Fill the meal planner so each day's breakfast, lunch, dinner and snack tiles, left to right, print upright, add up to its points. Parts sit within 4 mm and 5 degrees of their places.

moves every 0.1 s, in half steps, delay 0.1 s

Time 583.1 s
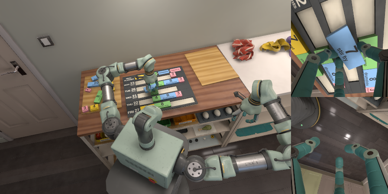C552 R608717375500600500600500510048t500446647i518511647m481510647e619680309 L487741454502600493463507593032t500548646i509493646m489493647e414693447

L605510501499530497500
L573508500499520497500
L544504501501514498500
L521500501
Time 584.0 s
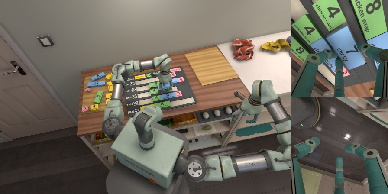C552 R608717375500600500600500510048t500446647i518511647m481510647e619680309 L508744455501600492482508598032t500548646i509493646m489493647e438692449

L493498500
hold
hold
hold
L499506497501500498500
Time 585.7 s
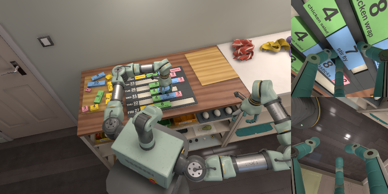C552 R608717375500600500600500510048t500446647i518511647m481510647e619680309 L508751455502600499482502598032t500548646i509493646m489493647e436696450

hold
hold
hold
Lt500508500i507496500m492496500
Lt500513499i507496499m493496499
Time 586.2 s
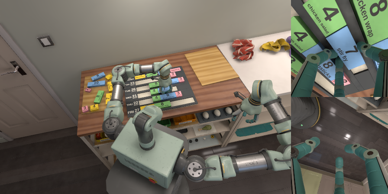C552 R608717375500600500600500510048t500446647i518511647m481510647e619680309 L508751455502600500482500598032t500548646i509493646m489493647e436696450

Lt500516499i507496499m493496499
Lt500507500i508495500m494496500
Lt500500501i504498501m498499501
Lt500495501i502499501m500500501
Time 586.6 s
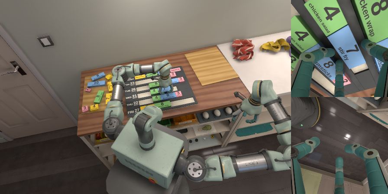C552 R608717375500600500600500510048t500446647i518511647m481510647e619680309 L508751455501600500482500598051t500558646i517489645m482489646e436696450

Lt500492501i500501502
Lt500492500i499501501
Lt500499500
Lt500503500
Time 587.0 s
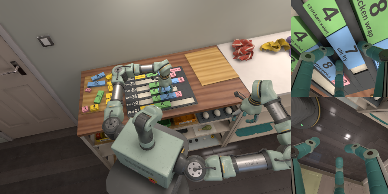C552 R608717375500600500600500510048t500446647i518511647m481510647e619680309 L508751455502600500482500598045t500550647i518489647m482489647e436696450

Lt500504500
hold
hold
L498490499t500501500i500501500
L497482498
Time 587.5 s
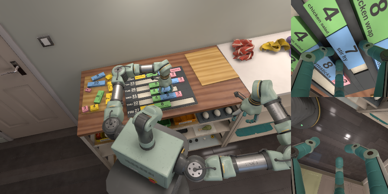C552 R608717375500600500600500510048t500446647i518511647m481510647e619680309 L508751455502600500482500598047t500553647i518489647m482489647e436696450

L495472497
L486468496500496500500
L466466498502486501500
L439470496500474500500
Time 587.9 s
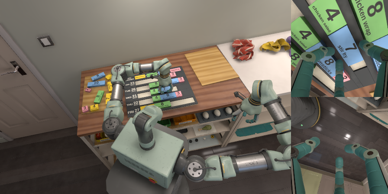C552 R608717375500600500600500510048t500446647i518511647m481510647e619680309 L507747455501600500482500598048t500554647i518490647m482489647e436693449

L407476495500460500500
L383482492500450500500
L367488491500444500500
L361492490500440500500
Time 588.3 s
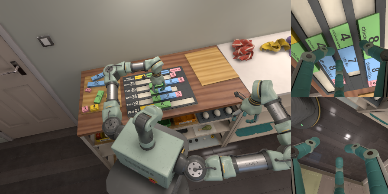C552 R608717375500600500600500510048t500446647i518511647m481510647e619680309 L492742454501600501460500592048t500554647i518490647m482489647e421692448

L358496490499440502500
L358498490499440502500
L360498491497440501500
L361498490497438501500
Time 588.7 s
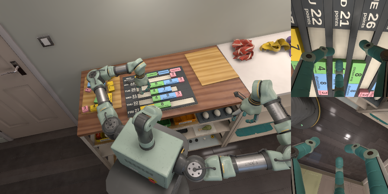C552 R607717375500600500600500510048t500446647i518511647m481510647e619680309 L465742452501600501428500569048t500554647i518490647m482489647e396695441

L359500489499438502500
L359504489499438502500
L361508490499440502500
L364510489499442502500
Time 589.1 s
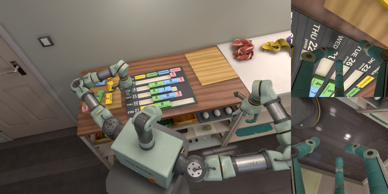C552 R607717375500600500600500510048t500446647i518511647m481510647e619680309 L439742451501600501406500534048t500554647i518490647m482489647e374697426

L377512490500448500500
L396512493500454500500
L426510494500468500500
L454506495499480502500
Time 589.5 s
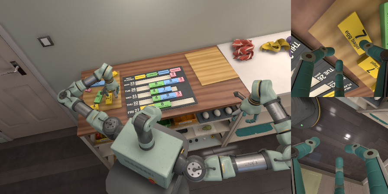C552 R607717375500600500600500510048t500446647i518511647m481510647e619680309 L415745449501600500400501500048t500554647i518490647m482489647e359700409

L479502496499490502500
L492498498
hold
hold
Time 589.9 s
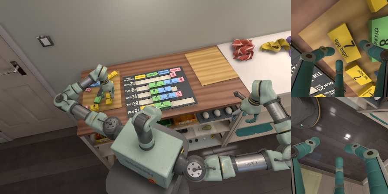C552 R607717375500600500600500510048t500446647i518511647m481510647e619680309 L409746449500600500400500490048t500554647i518490647m482489647e356700404

hold
hold
L501498498
L504498498
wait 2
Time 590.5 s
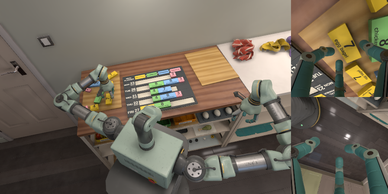C552 R607717375500600500600500510048t500446647i518511647m481510647e619680309 L409746449500600500400500490048t500554647i518490647m482489647e356700404

hold
L499506497
L500514496
L500522496
L500522496
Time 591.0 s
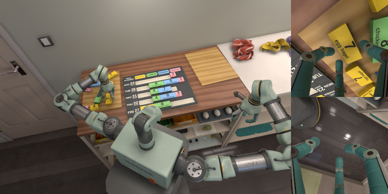C552 R607717375500600500600500510048t500446647i518511647m481510647e619680309 L409747449500600500400500490048t500554647i518490647m482489647e356700404

L499518497
L500510500
L500504500
hold
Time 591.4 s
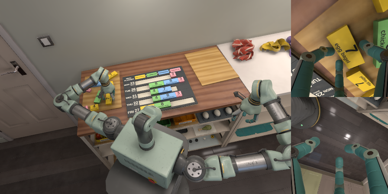C552 R607717375500600500600500510048t500446647i518511647m481510647e619680309 L409751448500600499400500490048t500554647i518490647m482489647e356701404

hold
L499498497
hold
hold
Lt500493500i492504500m508505500
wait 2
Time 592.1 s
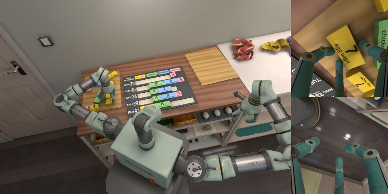C552 R607717375500600500600500510048t500446647i518511647m481510647e619680309 L409751448500600500400500490045t500553647i517490647m483490647e356701404

Lt500496500i496503499m504503499
Lt500494499i495504498m505504498
Lt500492499i495505497m505505497
Lt500490499i494506497m506507497
Lt500488499i495507497m507508496
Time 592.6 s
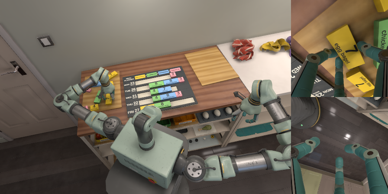C552 R607717375500600500600500510048t500446647i518511647m481510647e619680309 L409751448500600500400500490033t500549647i510493647m489493647e356701404

Lt500487498i495508496m507509495
Lt500486498
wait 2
L501488498
L501478498
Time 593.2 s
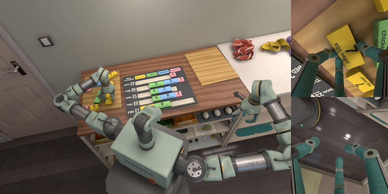C552 R607717375500600500600500510048t500446647i518511647m481510647e619680309 L409752448500600500400500490032t500548647i510494647m490493647e356701404

L502468497502502501500
L508462495502504501500
L521460492501514498500
L538462488499526497500
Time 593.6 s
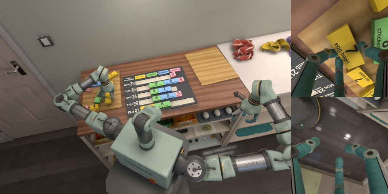C552 R607717375500600500600500510048t500446647i518511647m481510647e619680309 L410747448500600500400500491032t500548647i510494647m490494647e356700404

L563470482499542497500
L582478478499556497500
L596486474499566497500
L601492473499570497500
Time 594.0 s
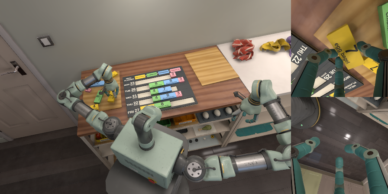C552 R607717375500600500600500510048t500446647i518511647m481510647e619680309 L418742446501600500401501511032t500548647i510494647m490493647e361699411

L605496471498570496500e565486570
L607496472498570496500
L606498473498572496500
L604502472498572496500
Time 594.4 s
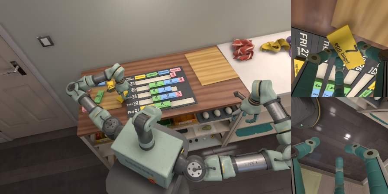C552 R607717375500600500600500510048t500446647i518511647m481510647e619680309 L440741441503600498419504558032t500548647i510494647m490493647e372697424

L604506472496572495500
L602506471495568497500
L593508475497562498500
L578508480498552499500
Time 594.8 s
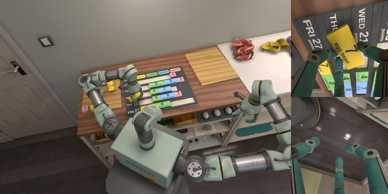C552 R607717375500600500600500510048t500446647i518511647m481510647e619680309 L458742436503600495449506586032t500548647i510494647m490494647e389696437

L554508484499538497500
L533504488498524499500
L514502492498512499500
L504498498
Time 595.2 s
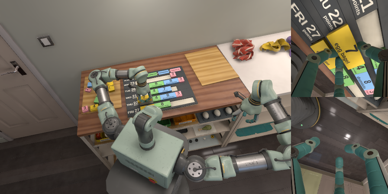C552 R608717375500600500600500510048t500446647i518511647m481510647e619680309 L472744433501600492480508598032t500548647i510494647m490494647e402696443

hold
L498498499501500498500
L498498499
hold
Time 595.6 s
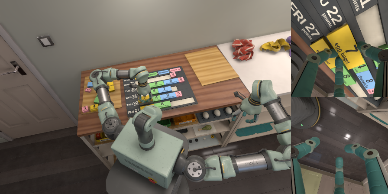C552 R607717375500600500600500510048t500446647i518511647m481510647e619680309 L473744433501600492482509598032t500548647i510494647m490494647e403696444

L499500497502498501500
L502506497503496502500
L505512496505496503500
L501516498
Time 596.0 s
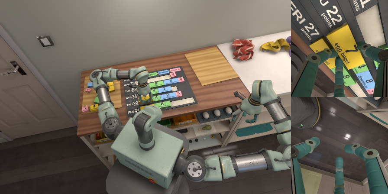C552 R607717375500600500600500510048t500446647i518511647m481510647e619680309 L473744432501600493481507598032t500548647i510494647m490494647e403696444

L501514498
L501508498
L503504499
L502504501
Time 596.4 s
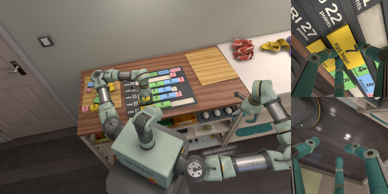C552 R608717375500600500600500510048t500446647i518511647m481510647e619680309 L474747432500600494480506598032t500548647i510494647m490494647e404697444

L500506500
L500508500
L500506500
L499504502
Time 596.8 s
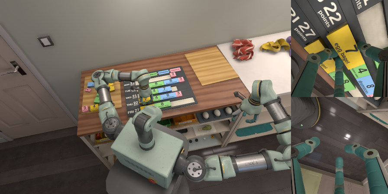C552 R607717375500600500600500510048t500446647i518511647m481510647e619680309 L474749433500600494480506598032t500548647i510494647m490494647e405698445

L499502502503500499500
L498502499507500500500
L498502496509500501500
L498502496509500501500
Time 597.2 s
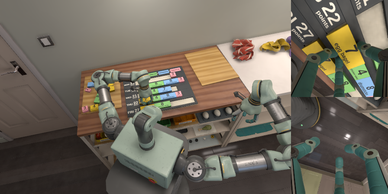C552 R607717375500600500600500510048t500446647i518511647m481510647e619680309 L474750433500600496480504598032t500548647i510494647m490493647e405699444

L498502496506500501500
hold
hold
hold
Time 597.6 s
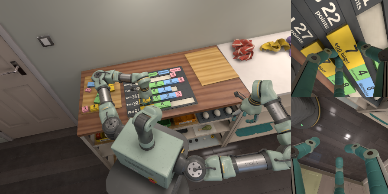C552 R608717375500600500600500510048t500446647i518511647m481510647e619680309 L474751433500600500480500598032t500548647i510494647m490493647e405699445

hold
hold
L497500498
hold
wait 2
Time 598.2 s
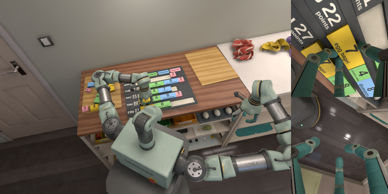C552 R608717375500600500600500510048t500446647i518511647m481510647e619680309 L474751433499600500480500598032t500548647i510494647m490493647e405699445

Lt500508500i508496500m493496499
Lt500513499i507496499
Lt500517499i507496499m493496499
Lt500507499i507496500m491495500
Lt500497500i503498501m496498501
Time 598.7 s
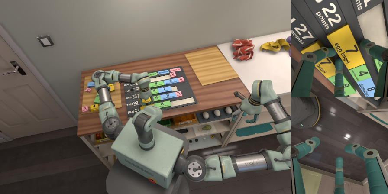C552 R608717375500600500600500510048t500446647i518511647m481510647e619680309 L474751433499600500480500598048t500560646i516491646m485490646e405699445

Lt500492501i501499501m498500501
Lt500493501m501501501
Li499501500
Lm501501500
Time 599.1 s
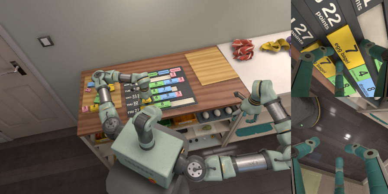C552 R608717375500600500600500510048t500446647i518511647m481510647e619680309 L474751433499600500480500598051t500556647i519489647m481489647e405699445

hold
hold
L497490498
L497482498
L495472497
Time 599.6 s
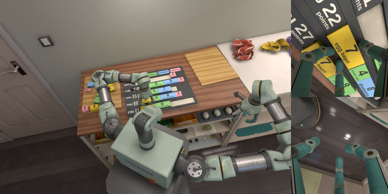C552 R608717375500600500600500510048t500446647i518511647m481510647e619680309 L473750433499600500480500598048t500554647i518490647m482489647e405699445

L488468497
L468466499500498500500
L442470499
L411474499500496500500
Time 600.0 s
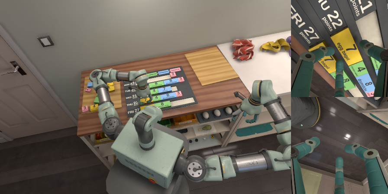C552 R608717375500600500600500510048t500446647i518511647m481510647e619680309 L470745432499600500479500598048t500554647i518490647m482489647e403695444

L386482498500494500500
L371488496500494500500
L363494493500494500500
L363496491500494500500
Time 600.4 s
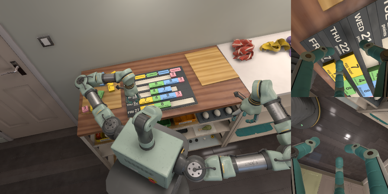C552 R607717375500600500600500510048t500446647i518511647m481510647e619680309 L452742432500600500477500597048t500554647i518490647m482489647e383695433

L363496491500494500500
L364498492499494502500
L364498492499494502500
L364498489499494502500e431530375
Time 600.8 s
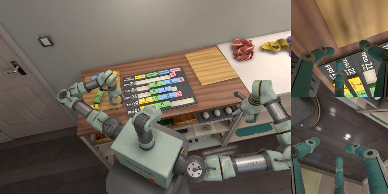C552 R607717375500600500600500510048t500446647i518511647m481510647e619680309 L423742431500600500472500596048t500554647i518490647m482489647e360699411

L363498486500494500500e443530376
L364500484e456520381
L364504484502496501500e465510382
L366508481501494503500e473500387
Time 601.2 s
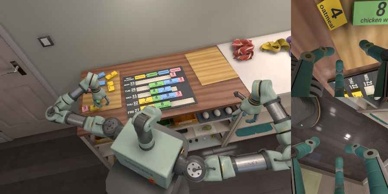C552 R607717375500600500600500510048t500446647i518511647m481510647e619680309 L397742429501600500469501595048t500554647i518490647m482489647e348704386

L368510478501494503500e481500394
L384510475501496503500
L401512477499496502500
L430508480
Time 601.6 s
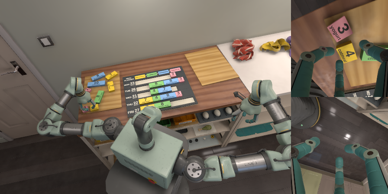C552 R607717375500600500600500510048t500446647i518511647m481510647e619681309 L373744425501600500465500594048t500554647i518490647m482489647e344705365

L455506486
L479502492502498501500
L493500496
hold
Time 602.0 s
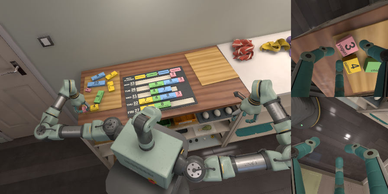C552 R607717375500600500600500510048t500446647i518511647m481510647e619681309 L365746423500600500464500593048t500554647i518490647m482489647e344703358

hold
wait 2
L503496499
hold
hold
